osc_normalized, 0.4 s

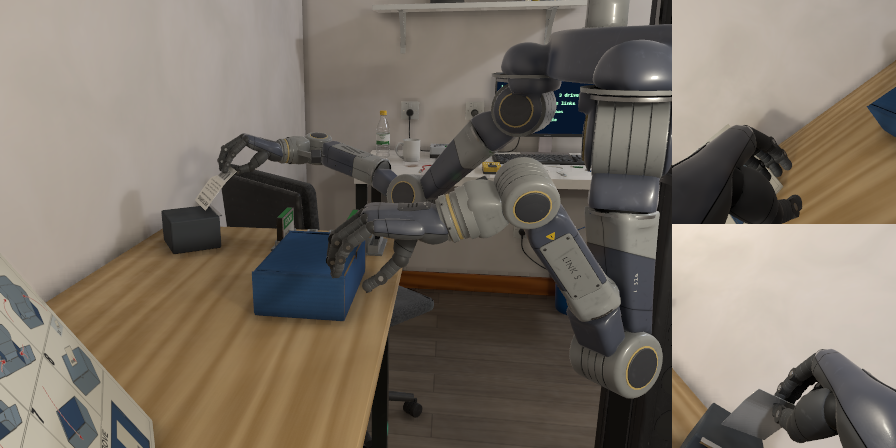R 691 -433 965, 75 31 -59, 54 23 81, 0, tips 15 42 122, 21 53 124, 5 56 124, -12 52 121, -28 54 109. L 437 231 953, 52 -9 -85, -83 15 -53, 30, tips 15 -24 124, 21 -69 126, 4 -70 126, -13 -70 121, -27 -72 109. Base. Camera 484 999 1238, -3 -96 -27, -100 3 -1

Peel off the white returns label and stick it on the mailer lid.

[-0.149, 0.262, 0.118, 0.004, 0.002, -0.144, 1.00, 0.000, 0.000, 0.000, 0.000, 0.000, 0.000, 0.000, 0.000, 0.000, 0.000, 0.000, 0.000, 0.000, 0.000, 0.000, 0.296, 0.094, -0.083, 0.142, 0.059, -0.433, 0.37, 0.000, 0.000, 0.000, 0.000, 0.000, 0.000, 0.000, 0.000, 0.000, 0.000, 0.000, 0.000, 0.000, 0.000, 0.000, 0.000, -0.002, 0.000]
